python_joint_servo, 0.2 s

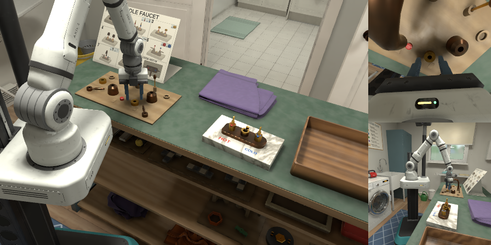R joints -73 33 122 1 25 -31, 189 421 46, 0 0 -100, 97 23 0, 45. Torso joints 579. Base. Camera 461 -622 753, -5 79 -61, 99 10 6
arm.servo_j([-1.271, 0.576, 2.134, 0.009, 0.428, -0.544])
arm.gripper.move(0.045)
torso.move(0.579)
base.move(0.000, 0.000, 0.000)

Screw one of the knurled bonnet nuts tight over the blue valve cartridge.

arm.servo_j([-1.272, 0.619, 2.129, 0.015, 0.389, -0.549])
